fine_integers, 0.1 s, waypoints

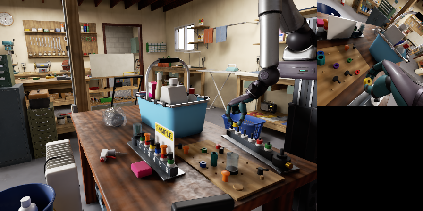R 457 -3 141, 0 0 -100, 40 -92 0, 16, tips 15 31 124, 24 62 125, 7 62 126, -10 41 57, -22 42 51. Base. Camera 1165 652 435, -44 -87 -22, -89 45 -3
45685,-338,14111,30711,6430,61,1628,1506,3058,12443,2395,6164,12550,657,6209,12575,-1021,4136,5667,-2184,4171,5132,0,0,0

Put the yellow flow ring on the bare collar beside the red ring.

38020,1778,14155,30197,8742,-5,185,1530,4241,12139,2290,5571,12343,614,5503,12281,-1021,4336,5567,-2122,4094,5216,-6,-1,0
